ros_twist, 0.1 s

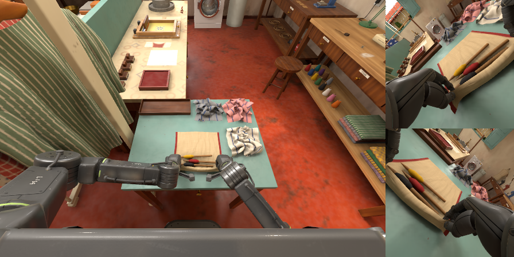R 379 -122 835, -2 -1 -100, 100 0 -2, 0, tips 14 39 102, 21 46 105, 5 47 105, -9 36 47, -18 35 43. L 380 68 837, -1 0 -100, -100 0 1, 0, tips 14 -40 101, 19 -49 105, 3 -42 102, -8 -36 47, -18 -35 43. Base. Head 0 54. Camera 125 0 1500, 58 0 -81, 0 -100 0

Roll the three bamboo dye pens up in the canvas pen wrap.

right_twist: {linear: {x: 0.033, y: -0.001, z: 0.017}, angular: {x: 0.00, y: 0.11, z: 0.00}}
right_gripper: {position: 0.000}
right_thumb: {thumb_x: 0.000, thumb_y: 0.000, thumb_z: 0.000}
right_index: {index_x: 0.000, index_y: 0.000, index_z: 0.000}
right_middle: {middle_x: 0.000, middle_y: 0.000, middle_z: 0.000}
right_ring: {ring_x: 0.000, ring_y: 0.000, ring_z: 0.000}
right_little: {little_x: 0.000, little_y: 0.000, little_z: 0.000}
left_twist: {linear: {x: 0.034, y: 0.000, z: 0.029}, angular: {x: 0.00, y: 0.00, z: 0.00}}
left_gripper: {position: 0.000}
left_thumb: {thumb_x: 0.000, thumb_y: 0.000, thumb_z: 0.000}
left_index: {index_x: 0.000, index_y: 0.000, index_z: 0.000}
left_middle: {middle_x: 0.000, middle_y: 0.000, middle_z: 0.000}
left_ring: {ring_x: 0.000, ring_y: 0.000, ring_z: 0.000}
left_little: {little_x: 0.000, little_y: 0.000, little_z: 0.000}
cmd_vel: {linear: {x: 0.000, y: 0.000}, angular: {z: 0.00}}
head: {pan: 0.00, tilt: 0.00}
